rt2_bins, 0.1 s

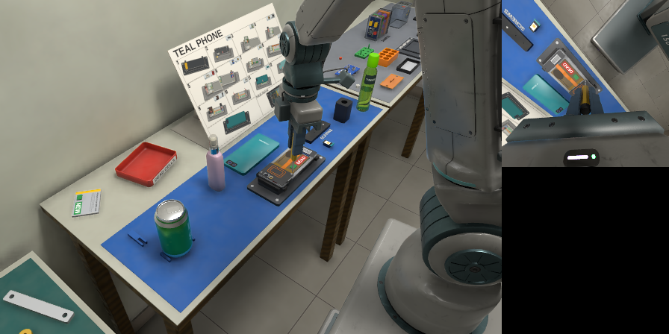R 389 -147 855, -1 1 -100, -76 65 1, 14. Base. Camera 120 431 1359, 41 -62 -67, -84 -55 0

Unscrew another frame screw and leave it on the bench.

0 128 129 128 128 128 82 255 128 128 128
